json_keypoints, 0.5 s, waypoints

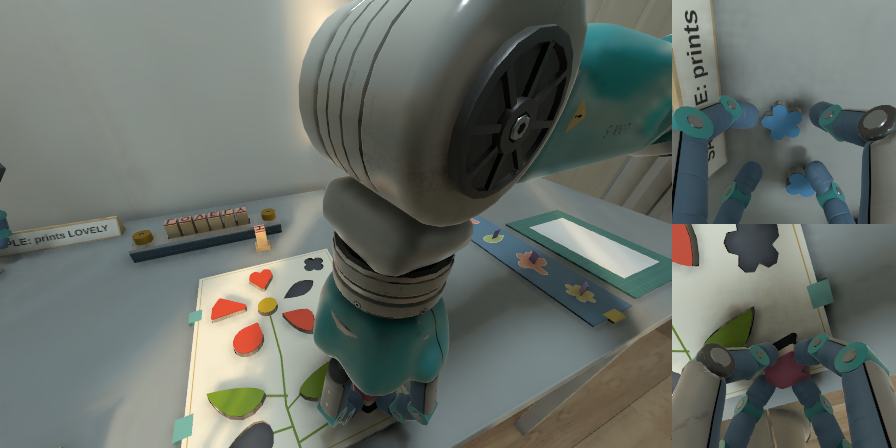R 259 -61 33, 2 0 -100, -81 -58 -1, 18, tips 0 -15 123, 17 0 123, 0 17 123, -18 0 123. L 506 439 41, 1 -1 -100, -51 -86 0, 48, tips 0 31 123, 31 0 123, 0 -31 123, -30 0 123. Base. Head -10 33. Camera 164 -16 259, 82 -15 -55, -18 -98 0
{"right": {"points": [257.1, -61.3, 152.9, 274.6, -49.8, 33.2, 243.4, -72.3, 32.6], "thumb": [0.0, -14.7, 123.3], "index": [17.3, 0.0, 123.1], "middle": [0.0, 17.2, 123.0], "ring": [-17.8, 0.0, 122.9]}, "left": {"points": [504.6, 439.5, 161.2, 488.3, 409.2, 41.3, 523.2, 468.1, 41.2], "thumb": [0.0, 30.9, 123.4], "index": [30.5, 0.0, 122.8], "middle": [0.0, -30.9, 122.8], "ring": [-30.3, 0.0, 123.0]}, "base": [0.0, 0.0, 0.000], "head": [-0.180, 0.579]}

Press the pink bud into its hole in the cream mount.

{"right": {"points": [256.9, -63.8, 140.9, 268.2, -56.0, 21.1, 249.1, -69.9, 20.7], "thumb": [0.0, -4.1, 118.2], "index": [2.4, 0.0, 115.8], "middle": [0.0, 3.0, 115.9], "ring": [-2.8, 0.0, 115.6]}, "left": {"points": [505.0, 439.2, 160.5, 488.7, 408.7, 40.6, 524.2, 467.1, 40.4], "thumb": [0.0, 30.9, 123.5], "index": [30.4, 0.0, 122.5], "middle": [0.0, -31.0, 122.8], "ring": [-31.0, 0.0, 122.7]}, "base": [-0.1, 0.0, -0.001], "head": [-0.171, 0.574]}
